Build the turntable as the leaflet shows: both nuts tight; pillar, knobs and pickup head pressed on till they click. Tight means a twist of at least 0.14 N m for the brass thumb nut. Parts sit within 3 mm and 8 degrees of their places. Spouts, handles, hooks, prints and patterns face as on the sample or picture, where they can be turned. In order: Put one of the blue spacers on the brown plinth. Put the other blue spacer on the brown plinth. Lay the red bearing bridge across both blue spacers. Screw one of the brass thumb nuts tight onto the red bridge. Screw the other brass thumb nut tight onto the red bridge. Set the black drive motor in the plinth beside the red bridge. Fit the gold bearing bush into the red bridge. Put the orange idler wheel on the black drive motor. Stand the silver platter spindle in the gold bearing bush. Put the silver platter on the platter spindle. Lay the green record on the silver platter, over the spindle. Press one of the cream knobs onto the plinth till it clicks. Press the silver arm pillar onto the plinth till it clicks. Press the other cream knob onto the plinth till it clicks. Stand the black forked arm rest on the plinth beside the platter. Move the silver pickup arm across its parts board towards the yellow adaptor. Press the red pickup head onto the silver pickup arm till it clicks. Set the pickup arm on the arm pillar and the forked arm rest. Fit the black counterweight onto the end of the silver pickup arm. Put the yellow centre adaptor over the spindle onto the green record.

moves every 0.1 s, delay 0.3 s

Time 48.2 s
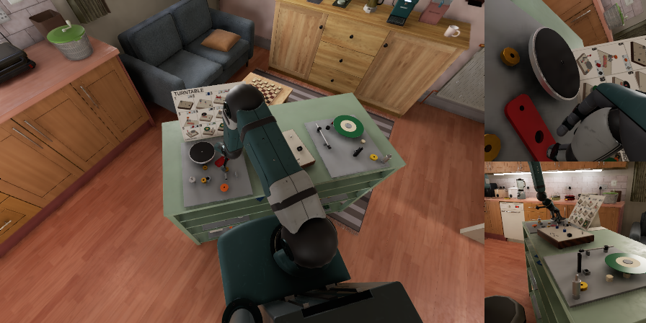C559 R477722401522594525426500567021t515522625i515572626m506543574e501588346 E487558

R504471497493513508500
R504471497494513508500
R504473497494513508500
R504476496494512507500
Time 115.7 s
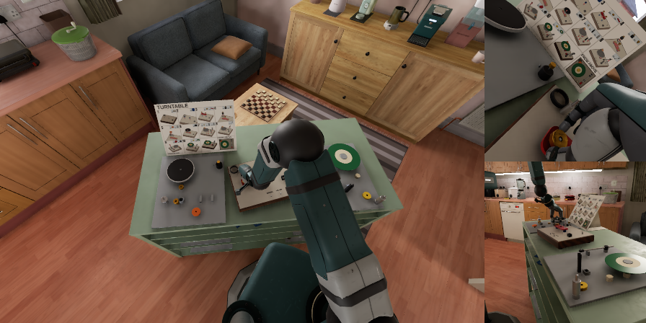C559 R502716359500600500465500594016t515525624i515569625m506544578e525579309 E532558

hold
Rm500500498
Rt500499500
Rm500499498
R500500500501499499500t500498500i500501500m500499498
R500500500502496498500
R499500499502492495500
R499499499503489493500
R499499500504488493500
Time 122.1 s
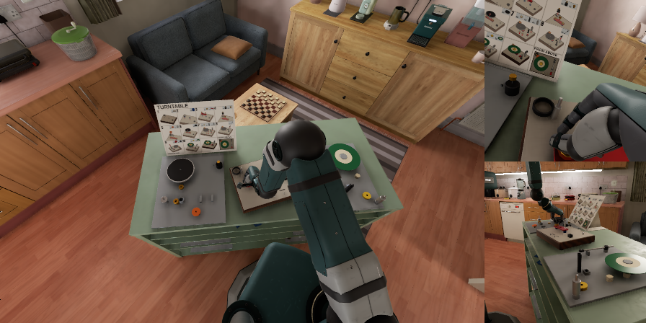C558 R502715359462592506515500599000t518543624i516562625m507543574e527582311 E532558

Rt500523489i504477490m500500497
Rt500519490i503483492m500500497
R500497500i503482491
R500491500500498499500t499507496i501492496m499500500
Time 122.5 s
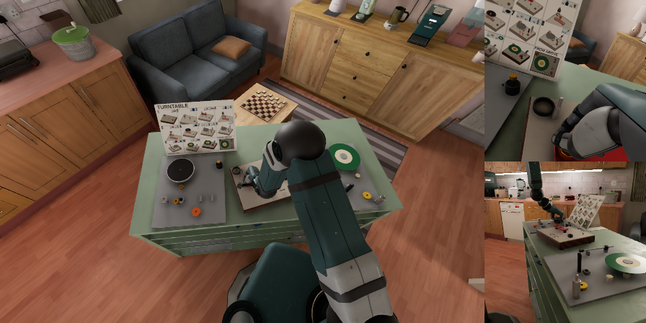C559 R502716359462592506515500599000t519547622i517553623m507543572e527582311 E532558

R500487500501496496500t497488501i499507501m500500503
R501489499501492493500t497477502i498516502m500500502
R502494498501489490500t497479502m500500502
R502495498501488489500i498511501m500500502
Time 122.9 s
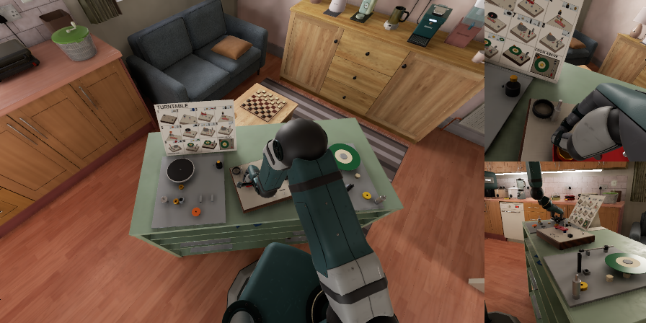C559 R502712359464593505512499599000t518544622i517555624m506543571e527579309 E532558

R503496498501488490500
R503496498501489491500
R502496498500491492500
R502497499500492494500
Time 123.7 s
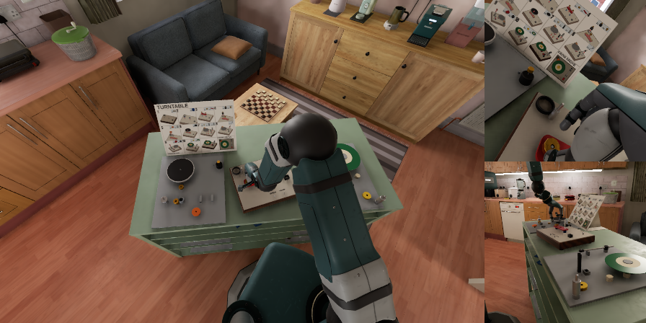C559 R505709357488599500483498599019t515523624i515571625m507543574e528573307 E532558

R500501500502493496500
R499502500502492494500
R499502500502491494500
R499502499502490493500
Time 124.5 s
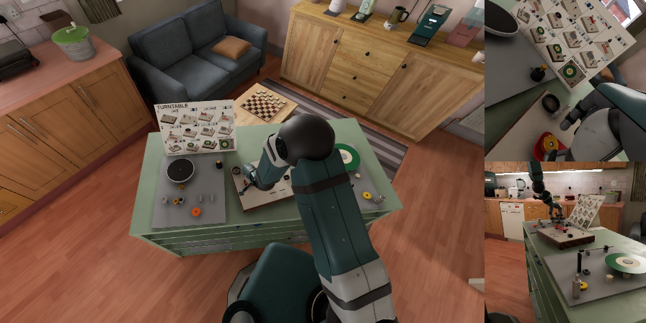C559 R505710357502600503464497593019t515523624i515571625m507543574e527574307 E532558

R499502499503490494500
R499504499502491493500
R499506500501492494500
R500509501501495496500
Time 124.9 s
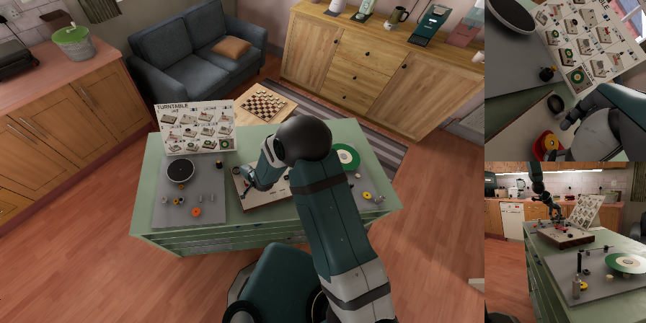C559 R505711357510599508451498587019t515523624i515571625m507543574e526575307 E532558

R502511501
R502508500
R501503500
R500500500
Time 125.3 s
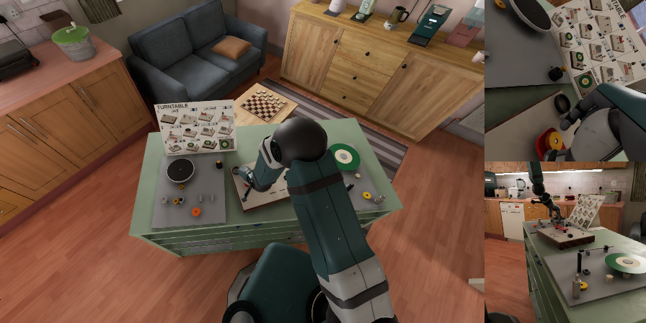C559 R505715357515598510444500583019t515523624i515571625m507543574e525578308 E532558

hold
Rt500505500i500495500
hold
Rt500505500i500495500
Rt500504500i500494500
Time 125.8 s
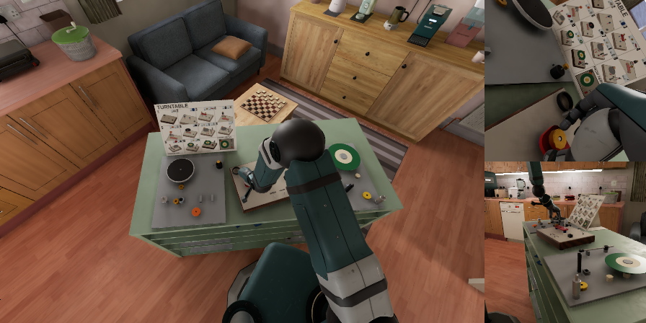C559 R505716357515598510444500583018t515524624i515570625m507543574e525578308 E532558

Rt500504500i500499500
Rt500504500
Rt500506498i501491497m500500499
Rt500507498i501489497m500500498
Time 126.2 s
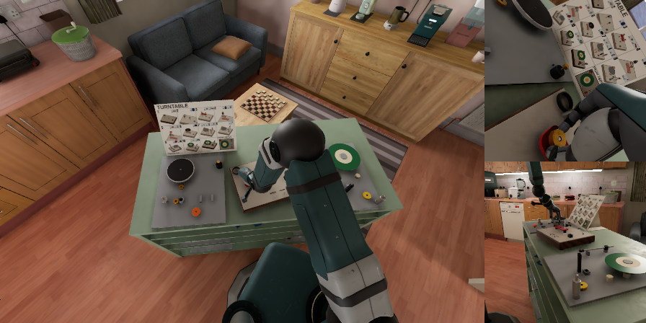C559 R505716357515598510444500583011t515529625i515566626m507543574e525578308 E532558

R500500500500501501500t500508497i501488497m500500497
R501500500498505503500t501509497m500500497
R501500500497509505500t501511497i502488497m500500497
R502499501496511507500t502512497i502487496
R502499501496512507500t502513497i502486496m500500498
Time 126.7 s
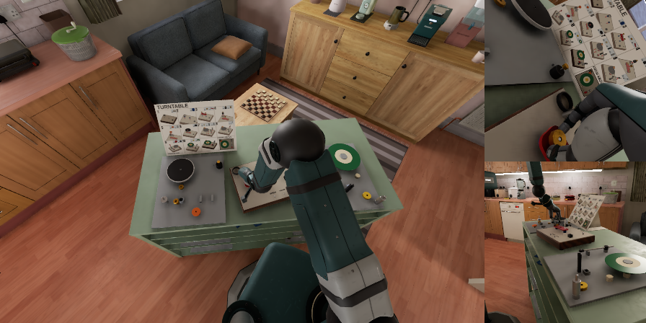C559 R505716357514599509447500585009t515530624i515564625m507543571e525578308 E532558

R502500501497512507500
R502500500497512508500t504515496i502485496m500501498
R503500500497512508500t505517495i502484495
R503500500497512508500t507518495i503483495m500500498
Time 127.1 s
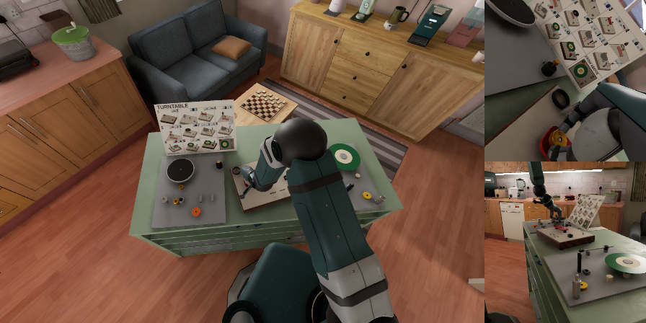C559 R505716358504600502461500592009t512529624i515563625m507543569e526578309 E532558

R503500500498512508500i503482494
R504500500498512508500t509520494i502481493
R504500500499511508500t510521494i502480493m500500499
R504500500499511507500t511522493i503479492
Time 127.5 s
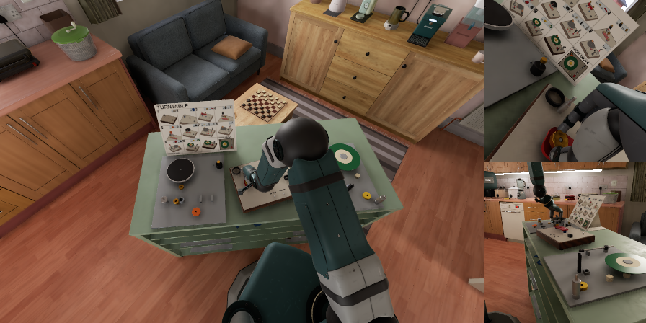C559 R505716357492600499479500598009t510530624i517563626m507544567e527579309 E532558

R503500499499507505500
Rt512524492i503477491m500501499
R502500500
Rt513525491i502475490m500501498
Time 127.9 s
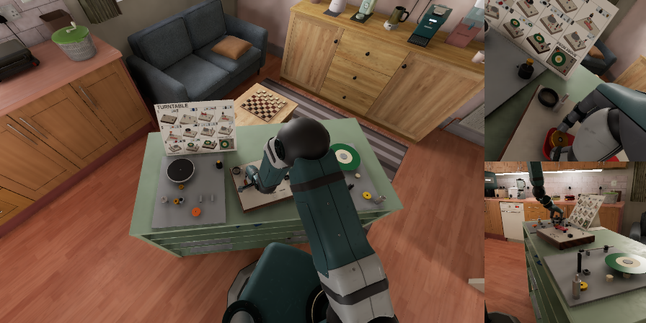C559 R505716357482598499492500600008t510530624i518563626m507544566e527579310 E532558

Rt510519494i501479492m500500499
Rt503506499i497492498m500499500
Rt497498500i493502500
Rt498497500i498504500m500500501
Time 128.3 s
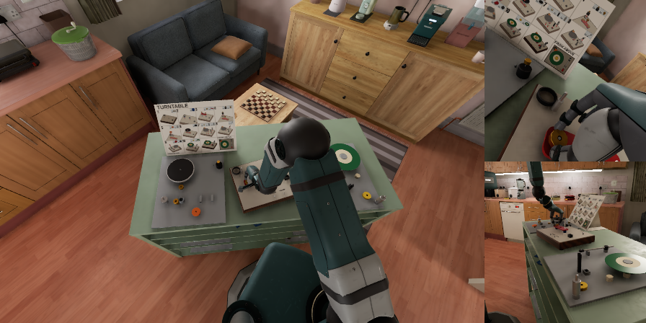C559 R506716357481598499493500600007t513531624i527561626m507545564e528579310 E532558

Rt500495500i499506500
Rt503493500i498507499m500500504
Rt504495500i496506499m500500506
Ri497502499m500500506
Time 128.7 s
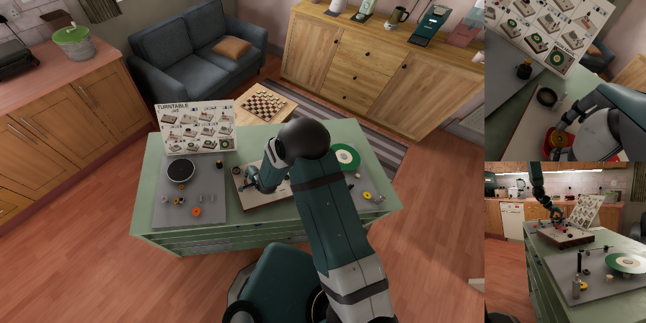C559 R506716358481598499493500600012t510528624i520566626m507544565e528579310 E532558

R500499500i497500500m499499505
R501493500500499499500t501500500
R502487500501497497500m500500502
R502487500501494495500
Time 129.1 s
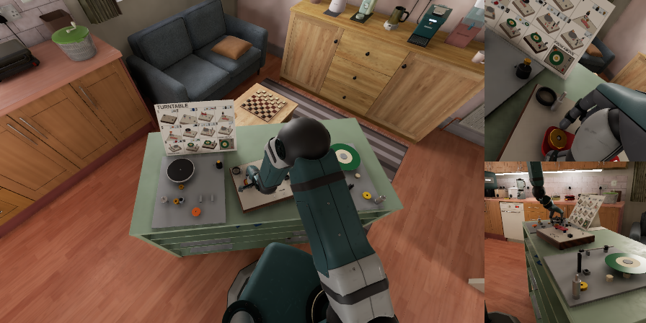C559 R506716358481598499493500600020t514523624i516571625m507544572e528579310 E532558

R501490500501492494500t501500500
R500492500501493495500m500500501
R500495500501494496500
R500497500
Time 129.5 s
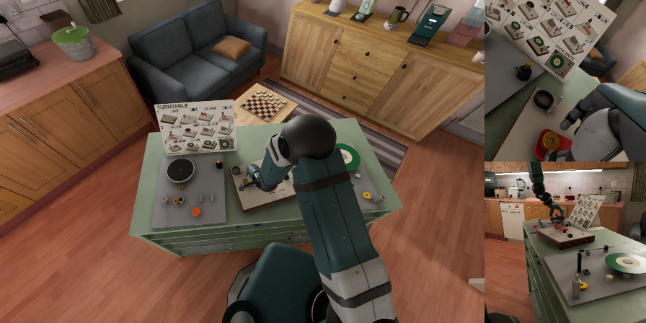C559 R507711358488599499485499599020t514523624i515571625m507544574e529575308 E532558

hold
hold
hold
R493497499500497499500t500498500i500502500
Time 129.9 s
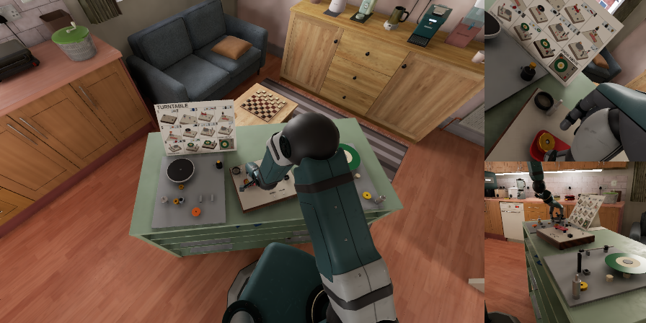C559 R507709358491600499480499598020t515523624i515571625m506543574e529573307 E532558

R483494499501493498500
R473495498502489496500
R465499497503486495500
R460502497503484495500
R457504496504484495500
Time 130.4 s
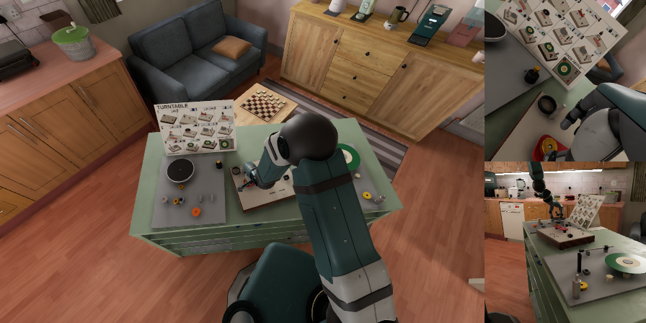C559 R502708357494600500473498596022t515521624i515573625m506544574e525572305 E532558

R456504497504484496500
R456504496504484495500
R456505496504483495500
R455506496505484495500
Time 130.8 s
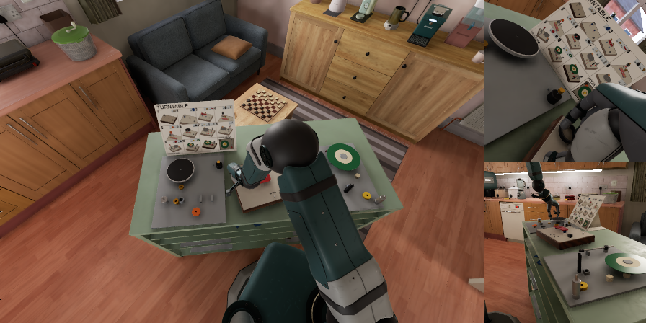C559 R485709356501600504451497587022t515521624i515573625m506544574e516576303 E532558

R455507496505484496500
R454506496505484496500
R453507495505484496500
R453508495506484496500
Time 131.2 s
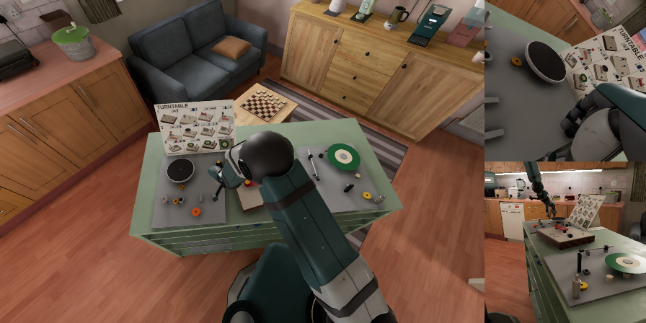C559 R469711356506599510433497574022t515521624i515573625m506544574e509579301 E532558

R452509496506484496500
R452510496506484496500
R453511496506485496500
R456512497506486496500
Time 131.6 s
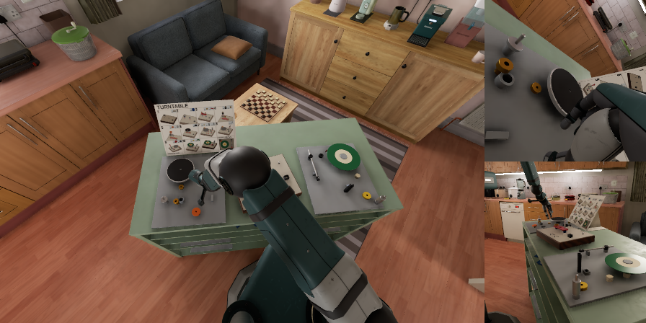C559 R447715355510597522415497553022t515521624i515573625m506544574e497589297 E532558

R463514499505489497500
R472514500504492498500
R483513501503495499500
R493512503
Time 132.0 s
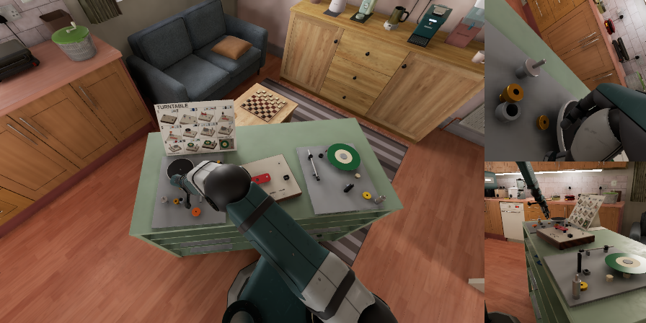C559 R428720354511594532406500533022t515521624i515573625m506544574e490602294 E532558

R498507502
hold
hold
hold
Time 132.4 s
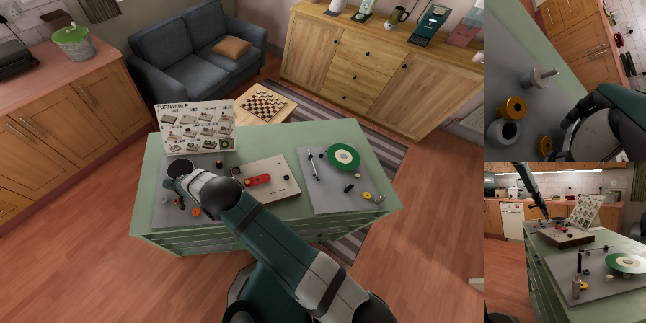C559 R422725355510593536404500527022t515521624i515573625m506544574e488608293 E532558

R501507503
R501514505500501500500
R501515505
R501511504
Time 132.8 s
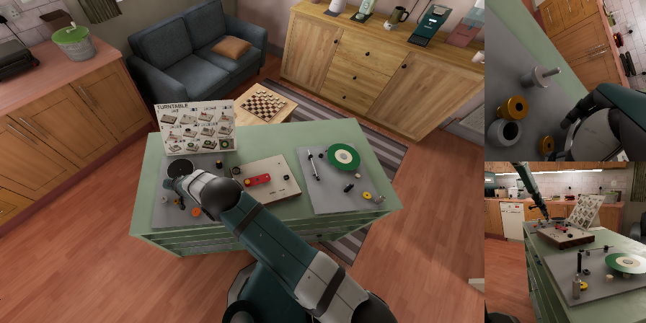C558 R421726356510593536404500527022t515521624i515573625m506544574e488610294 E532558

R502506502
hold
hold
hold
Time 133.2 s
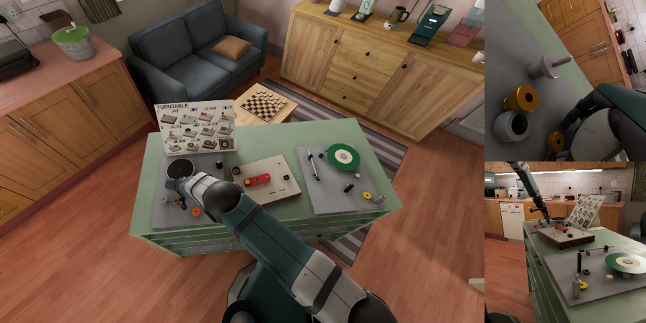C559 R422732358511593536404500528022t515521624i515573625m506544574e489616294 E532558

Rt500505500i500495500
hold
Ri500495500
Rt500503500i500495500
Rt500503500i500495500
Rt500503500i500495500
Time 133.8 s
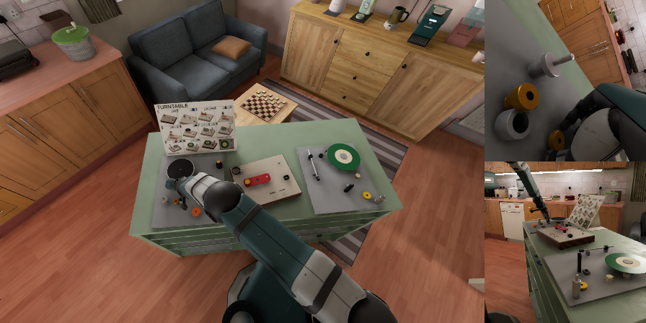C559 R422732358510593536404500528017t515525624i515569625m506544574e489616294 E532558

Rt500503500
Rt500502500i500497499
R500500500t501506499i501493498m500500498
Rt501510498i502489497m500500497
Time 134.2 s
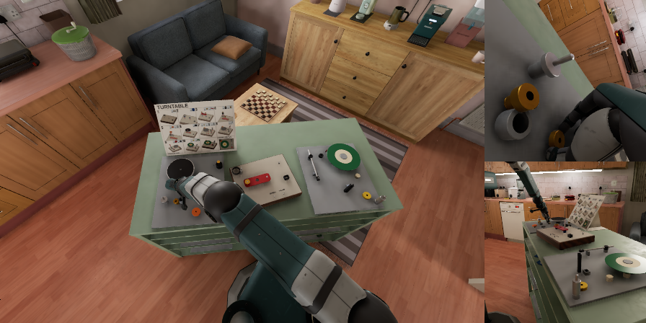C559 R422732358510593536404500528013t515527624i515565626m506544574e489616294 E532558

R500498500t501510497m500500497
R500488497t501511497i501490497m500500497
R502477495t500508498i500493498m500500497
R513467495500501500500t500505499i500496499m500500497
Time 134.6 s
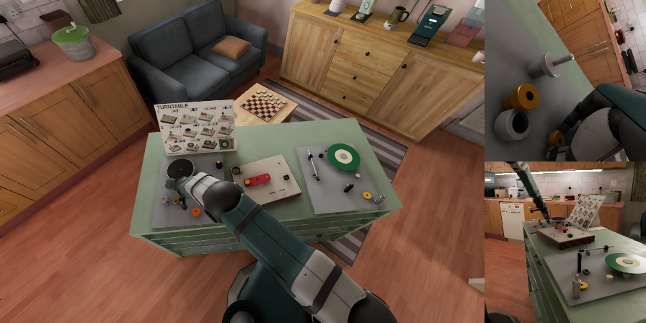C559 R422731358510593536404500528011t515527624i516563625m507544572e489616294 E532558

R527464497500503500500m500500497
R540470500500505500500i501495499m500500497
R548479502500506500500t501506499i501493499
R552486504500507500500t501507498i501492498m500501498
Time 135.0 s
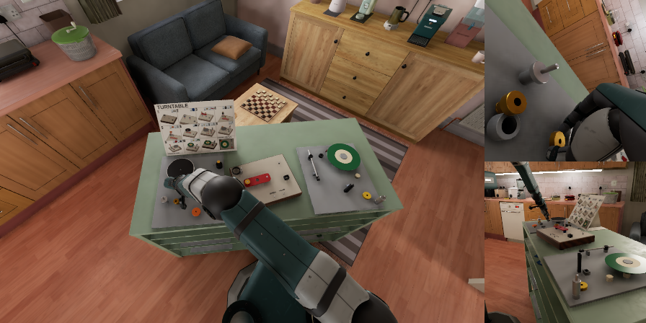C559 R426721356510593536404500529011t515528624i515564625m507544569e491600294 E532558

R553489505499508499500t501508498i501491497m500501498
R554492506499508499500t500510498i501490497m500501497
R554493506500508499500t500511497
R554494506500508500500
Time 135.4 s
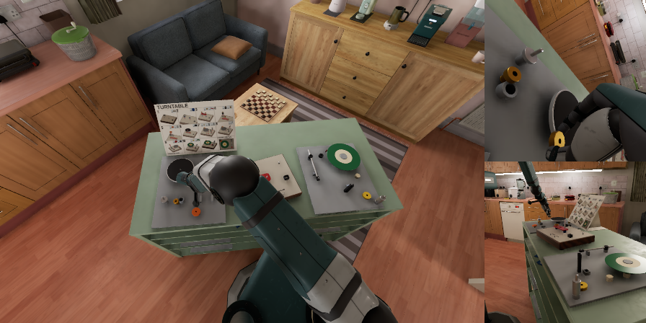C559 R446712356513593535407499538011t515528624i515563626m507544566e499586297 E532558

R554495506500509500500t501511497
R555496507500510500500t501508498i501491497
R555497507500510499500t501507499i501492498
R555498506500510499500t501506499i501493498
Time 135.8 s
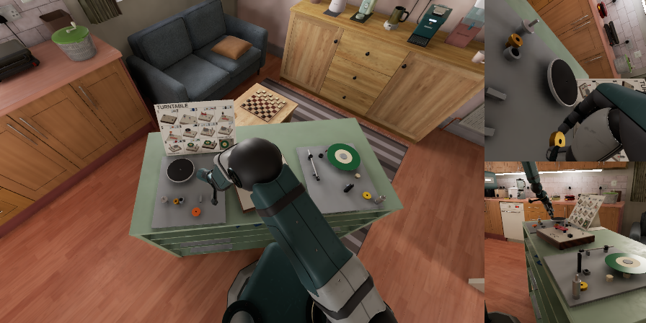C559 R469709358517593533413499549011t515528624i515563625m507545563e509579300 E532558

R555498506500510499500t501508498i501492498
R555498507500511500500t501507498i501493498
R555500507499511500500t501506499i501495499m500500501
R554501506500511499500t501505499
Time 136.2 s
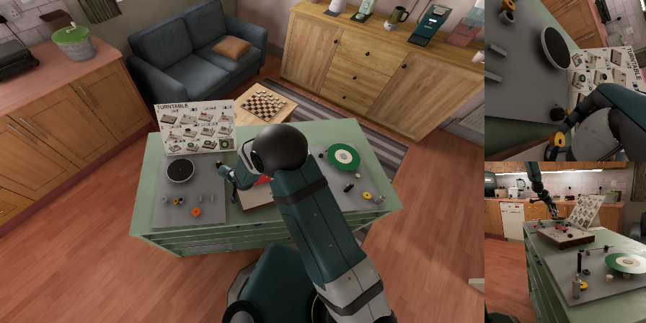C559 R492708360522593530421499561011t515528624i515563625m507545563e520575304 E532558

R551501506500510499500t500506499m500499502
R544502505500509500500t500505499
R536504505500508500500
R526506503500505500500m500500501
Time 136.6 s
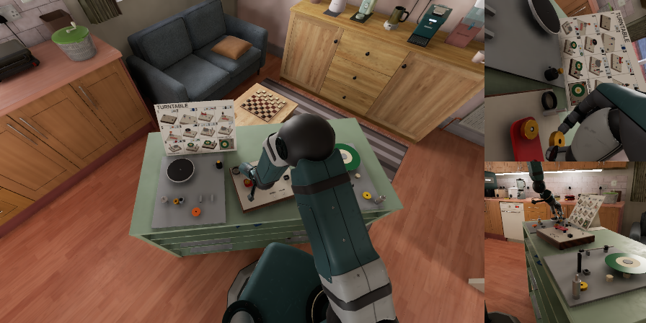C559 R514708363527593525432500573012t515528624i515564626m507545564e531573308 E532558

R516506502500503500500m500500501
R508504501
Rm500500501
R501500500
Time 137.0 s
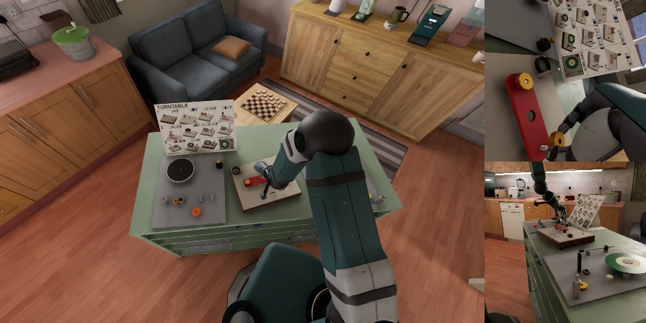C559 R527710364529593522439500580011t515528624i515564626m507544565e537575310 E532558

R501500500500500500500
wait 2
R498500501
R497500502500499500500
hold
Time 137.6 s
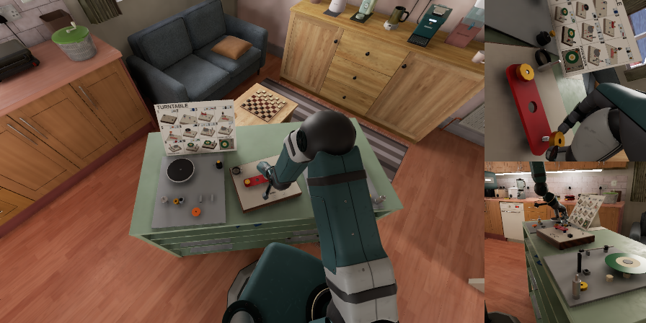C559 R529711364529593522440500580011t515528624i515564626m507544566e538575310 E532558

R499500500
hold
hold
hold
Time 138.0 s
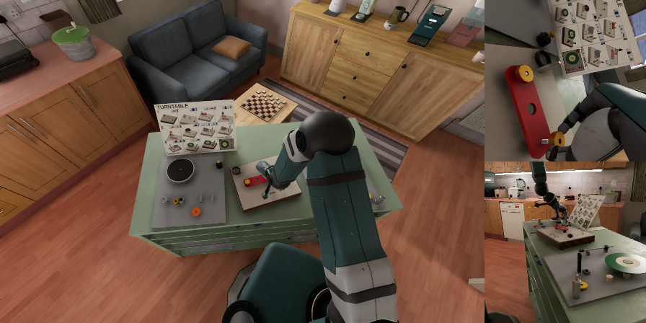C559 R528711365529593522440500580011t515528624i515564626m507544566e537576310 E532558

R500502500
R500504500
R500504500
R500505500
R500505499
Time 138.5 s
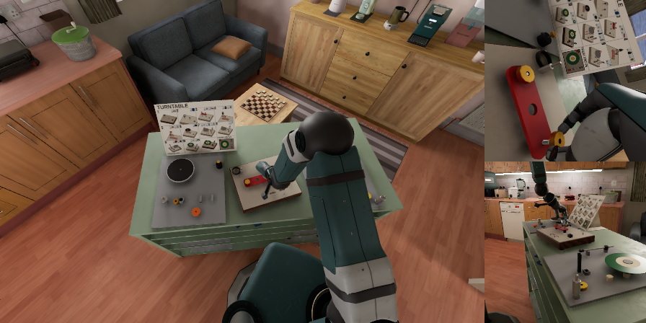C559 R528712365529593522440500580011t515528624i515564626m507544566e537576311 E532558

R500505500
R500505500
R500505500
hold
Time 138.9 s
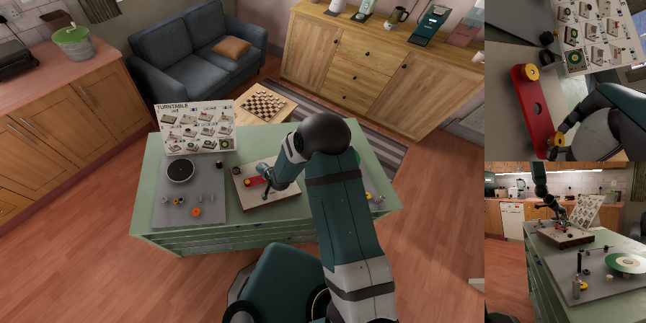C559 R528714365529593522440500580011t515527624i516563626m507544566e537578312 E532558

R500500500t501508498
Ri500494498m500500499
hold
Rm500501498
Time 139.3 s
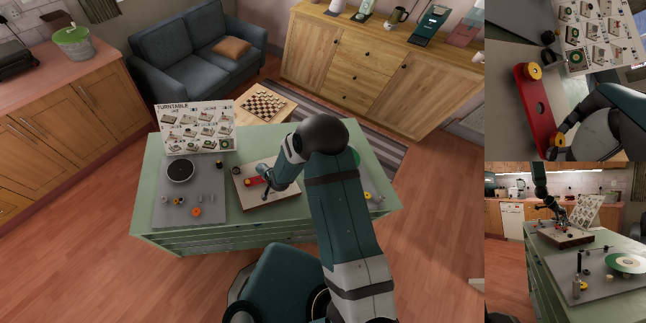C558 R528715365529593523440500580011t515527624i516563625m507544566e537579312 E532558

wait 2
Rt501506499i501496499
Rt500502500i500498500
Rt500499500i500501500
Rt500497500i500503500
Rt500495500i500505500
R501500500t500494500i500509500m500500502
Rt501497500i500507500m500497505
Ri500504500m499498508
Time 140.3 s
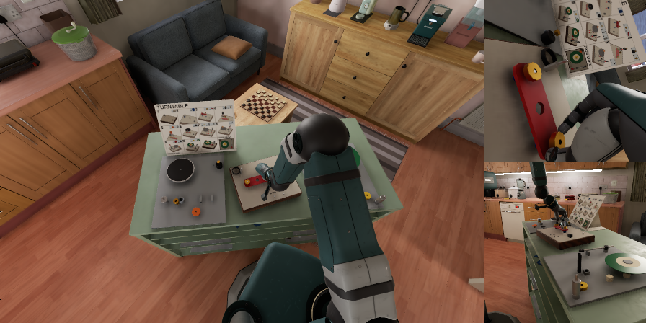C559 R528715365529593522440500580015t515525624i515565625m507545564e537579312 E532558

R500500500m499499507
R500500500499502502500
R501499500498505504500
R502499501498508506500m500501501
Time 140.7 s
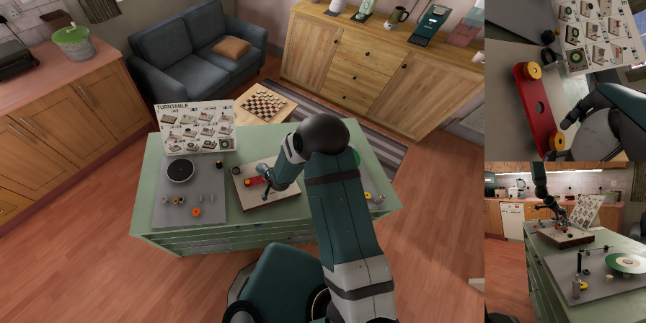C559 R528715365529593522440500580021t515521624i515572625m506542571e537579312 E532558

R502499501497510508500m500501501
R502499500496511508500
R502498500496511508500m500500501
R502498500497511508500
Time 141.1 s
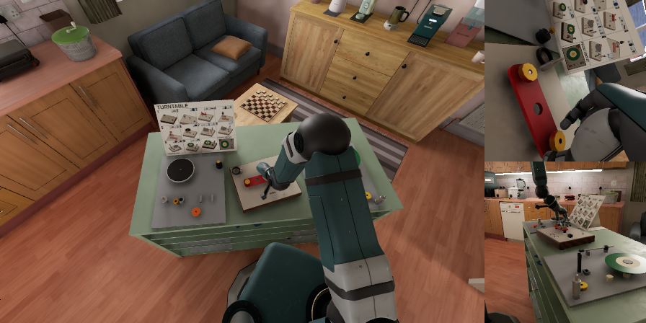C559 R528715365525595517447498585022t516521624i515572625m506543573e538579312 E532558

R503499500497511508500
R503499500497511508500
R502499500497511508500
R502499500497510507500
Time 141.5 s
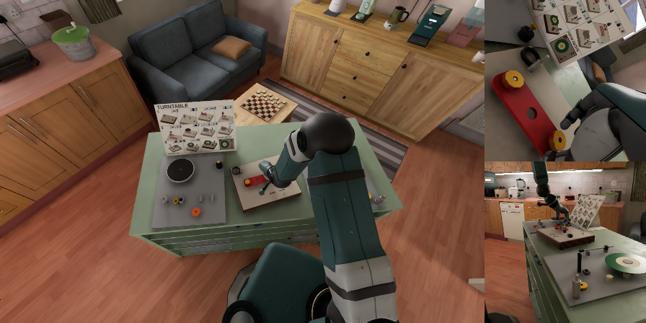C559 R529714364515598509462498593022t516521624i515572625m506543574e539578312 E532558

R502499500497510506500
R502499500498508505500
R502500499498506504500
R503500497499504502500
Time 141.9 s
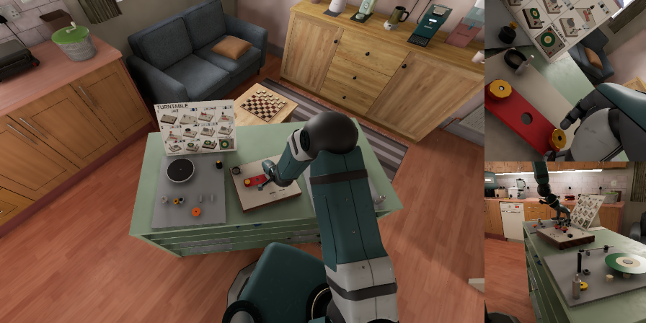C559 R529714364505600503478499598022t516521624i515572625m506543574e540577312 E532558

R504500496500502501500
R507500495500502500500
R510500494
R509500493500502500500
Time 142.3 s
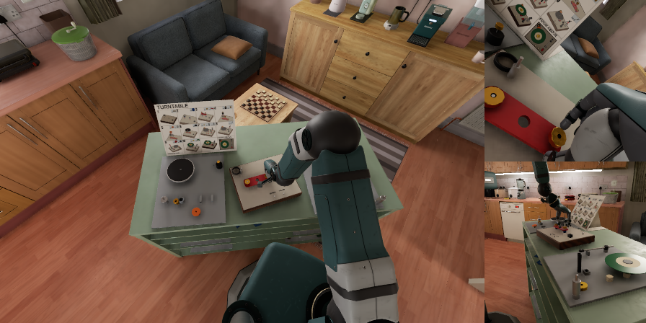C559 R530714363500600500486500599022t516521624i515573625m506543574e541577311 E532558

R507500491i500497500
R504500488i500496500
R501500488i500495499
R497500488500499500500i501494499
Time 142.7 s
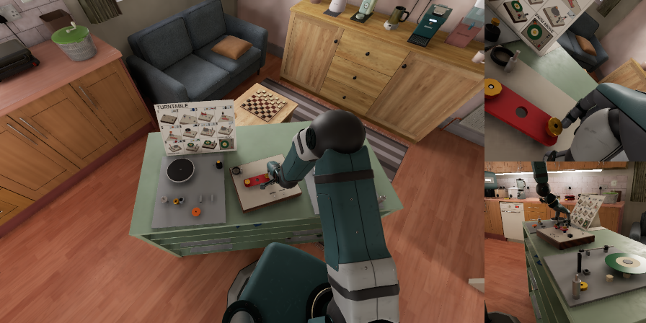C559 R533714361500600500489500599023t516521624i515575626m506543574e543576311 E532558

R493500490500498500500i501494499
R490500493500497500500
R488500496500497500500
R487500500500497500500
